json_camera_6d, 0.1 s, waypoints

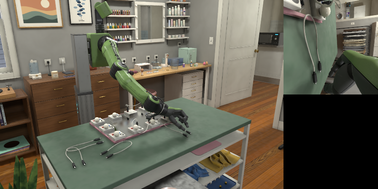R 229 172 1198, 62 75 -25, 64 -29 71, 12, tips 15 28 125, 15 66 125, 6 43 74, -10 40 66. Base. Camera 1415, -2 -96 -29
{"arm": {"position": [0.229, 0.172, 1.198], "rotation": [-0.457, 0.600, 0.657, 0.641, -0.290, 0.711], "gripper": 0.012, "thumb": [0.015, 0.028, 0.125], "index": [0.015, 0.066, 0.125], "middle": [0.006, 0.043, 0.074], "ring": [-0.010, 0.040, 0.066]}, "base": [0.000, 0.000, 0.000]}

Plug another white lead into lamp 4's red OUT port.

{"arm": {"position": [0.226, 0.216, 1.214], "rotation": [-0.369, 0.636, 0.678, 0.703, -0.287, 0.651], "gripper": 0.011, "thumb": [0.015, 0.028, 0.125], "index": [0.015, 0.065, 0.125], "middle": [0.006, 0.043, 0.074], "ring": [-0.010, 0.040, 0.066]}, "base": [0.000, 0.000, 0.000]}
